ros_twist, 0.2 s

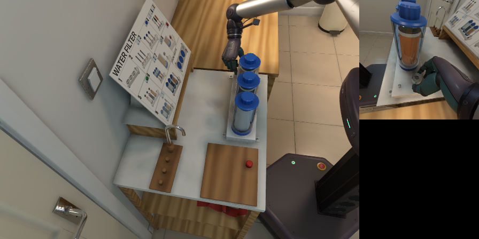R 456 -279 63, -42 20 -89, 42 91 0, 19, tips 15 23 125, 15 71 126, 6 43 74, -10 40 66, -22 39 60. Base. Camera 484 546 868, 19 -54 -82, -98 -20 -9

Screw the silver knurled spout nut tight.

twist: {linear: {x: 0.000, y: 0.000, z: 0.000}, angular: {x: 0.01, y: 0.00, z: 0.89}}
gripper: {position: 0.013}
thumb: {thumb_x: 0.000, thumb_y: 0.015, thumb_z: 0.000}
index: {index_x: 0.001, index_y: -0.019, index_z: 0.000}
middle: {middle_x: 0.000, middle_y: 0.000, middle_z: 0.000}
ring: {ring_x: 0.000, ring_y: 0.000, ring_z: 0.000}
little: {little_x: 0.000, little_y: 0.000, little_z: 0.000}
cmd_vel: {linear: {x: 0.000, y: 0.000}, angular: {z: 0.00}}
